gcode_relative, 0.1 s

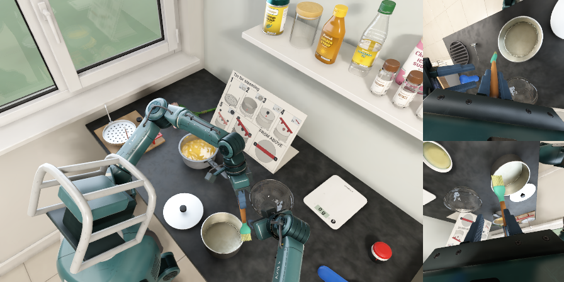R 465 -62 243, 0 58 -81, -100 0 1, 44. L 439 9 253, 3 -42 -91, 18 90 -40, 13. Base. Camera 155 -399 1091, 27 61 -75, 92 -39 1

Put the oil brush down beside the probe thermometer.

T1 G91 G1 X0.2 Y-0.1 Z0.9 A-0.3 B-0.1 C-0.1 S43.9
T2 G91 G1 X8.0 Y-1.2 Z-4.4 A-2.6 B3.1 C5.5 S0.0
